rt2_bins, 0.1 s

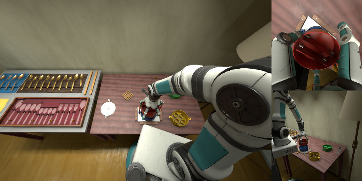R 327 202 145, 0 -1 -100, 1 -100 1, 121, tips 0 -71 147, 90 -29 145, 40 55 146, -39 54 146, -96 -31 143. Base. Camera 7 210 847, 51 17 -84, 32 -95 0

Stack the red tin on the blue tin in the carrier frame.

0 128 129 119 128 128 128 83 128 128 128 128 128 128 128 128 128 128 128 128 128 128 128 128 128 128
